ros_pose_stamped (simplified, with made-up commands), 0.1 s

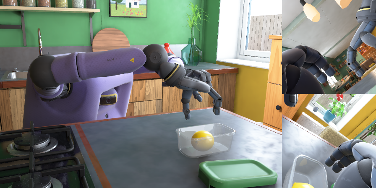R 698 -316 114, 20 8 -98, 92 34 22, 63, tips 17 1 106, 26 80 107, 7 80 107. L 671 -172 140, 56 -59 -59, -42 41 -81, 44, tips 17 -10 106, 26 -70 107, 7 -70 107. Camera 826 -1036 329, -39 89 -23, 92 40 0
right_pose: {position: {x: 0.6977, y: -0.3164, z: 0.1137}, orientation: {x: 0.569, y: 0.815, z: 0.090, w: 0.061}}
right_gripper: {position: 0.0628}
right_thumb: {thumb_x: 0.0169, thumb_y: 0.0012, thumb_z: 0.1058}
right_index: {index_x: 0.0263, index_y: 0.0796, index_z: 0.1068}
right_middle: {middle_x: 0.0072, middle_y: 0.0796, middle_z: 0.1068}
left_pose: {position: {x: 0.6715, y: -0.1716, z: 0.1395}, orientation: {x: -0.337, y: 0.824, z: -0.424, w: 0.163}}
left_gripper: {position: 0.0438}
left_thumb: {thumb_x: 0.0167, thumb_y: -0.0101, thumb_z: 0.1056}
left_index: {index_x: 0.0263, index_y: -0.0696, index_z: 0.1068}
left_middle: {middle_x: 0.0072, middle_y: -0.0696, middle_z: 0.1068}

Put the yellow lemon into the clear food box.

right_pose: {position: {x: 0.6843, y: -0.3163, z: 0.1481}, orientation: {x: 0.569, y: 0.815, z: 0.090, w: 0.061}}
right_gripper: {position: 0.0632}
right_thumb: {thumb_x: 0.0169, thumb_y: 0.0010, thumb_z: 0.1058}
right_index: {index_x: 0.0263, index_y: 0.0799, index_z: 0.1068}
right_middle: {middle_x: 0.0072, middle_y: 0.0799, middle_z: 0.1068}
left_pose: {position: {x: 0.6713, y: -0.1715, z: 0.1398}, orientation: {x: -0.337, y: 0.824, z: -0.424, w: 0.163}}
left_gripper: {position: 0.0436}
left_thumb: {thumb_x: 0.0169, thumb_y: -0.0106, thumb_z: 0.1056}
